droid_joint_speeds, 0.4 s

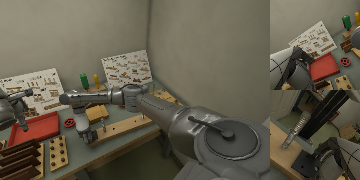R joints 62 26 -64 63 102 -96 -121, 617 -108 857, 2 10 -99, -96 27 0, 56, tips 13 15 134, 26 86 135, 7 86 135, -11 46 60. L joints 69 42 -62 114 44 -91 80, 671 73 1105, 0 0 -100, -100 0 0, 104, tips 9 10 133, 25 -112 135, 7 -113 135, -11 -113 131. Torso joints 811. Base. Head -39 38. Camera 125 -54 1522, 61 -49 -62, -63 -78 0

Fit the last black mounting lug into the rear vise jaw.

[0.00, 0.00, 0.00, 0.00, 0.00, 0.00, 0.00, 0.43, -0.001, -0.020, 0.000, 0.000, 0.011, 0.000, 0.000, 0.011, 0.000, 0.000, 0.000, 0.000, 0.00, 0.00, 0.00, 0.00, 0.00, 0.00, 0.00, 0.00, 0.000, 0.000, 0.000, 0.000, 0.000, 0.000, 0.000, 0.000, 0.000, 0.000, 0.000, 0.000, 0.000, 0.000, 0.000, 0.000, 0.00, 0.00]
